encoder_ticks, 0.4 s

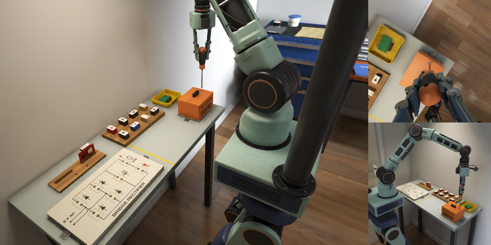R joints 10 38 -50 87 30 69 -22, 423 -365 272, 0 0 -100, -68 -74 0, 32. Torso joints 423. Base. Camera -75 551 655, 45 -67 -59, -85 -53 -4
2159,2481,1480,3037,2393,2833,1799,32,423,0,0,2048

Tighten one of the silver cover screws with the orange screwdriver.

2233,2433,1609,3041,2301,2800,1277,22,423,0,0,2048
